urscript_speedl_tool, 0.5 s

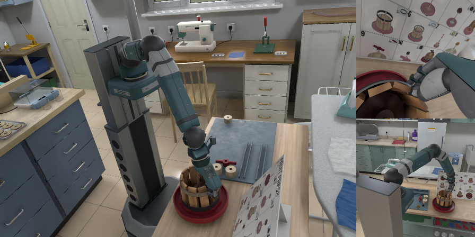R 14 778 712, -16 95 25, 47 30 -83, 0, tips 15 39 124, 24 52 126, 6 53 125. Base. Camera 1699, -7 53 85, 99 14 0

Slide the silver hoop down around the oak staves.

speedl(in_tool([-0.001, 0.007, -0.006, 0.00, 0.00, 0.00]), a=5)
rq_move(212)
set_thumb([-0.001, -0.022, 0.002])
set_index([0.001, 0.019, 0.001])
set_middle([0.000, 0.019, 0.001])
set_base([0.000, 0.000, 0.000])
